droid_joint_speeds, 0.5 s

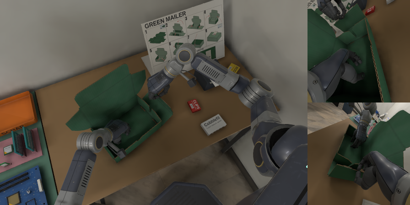R joints 48 65 -68 78 92 -81 -54, 521 -177 106, 1 4 -100, 21 98 4, 0, tips 17 33 106, 20 49 105, 6 43 71, -10 40 63, -21 39 57. L joints 35 67 -92 83 84 -51 -28, 503 36 18, 0 0 -100, -34 94 0, 30, tips 15 -24 124, 24 -69 125, 7 -69 125, -10 -40 66, -21 -39 60. Torso joints 537. Base. Camera 186 113 883, 37 -30 -88, -63 -77 -1

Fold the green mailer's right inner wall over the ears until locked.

[-0.60, 0.37, -0.23, -0.07, -0.29, -0.13, 0.68, 1.00, 0.001, 0.011, -0.008, 0.002, -0.011, -0.009, 0.000, 0.001, -0.011, 0.000, 0.000, -0.009, -0.001, 0.002, -0.006, 0.00, 0.00, 0.00, 0.00, 0.00, 0.00, 0.00, 0.63, 0.002, -0.002, 0.000, 0.000, 0.000, 0.000, -0.002, 0.001, 0.000, 0.000, 0.000, 0.000, 0.000, 0.000, 0.000, 0.001, 0.000, 0.000, 0.000]
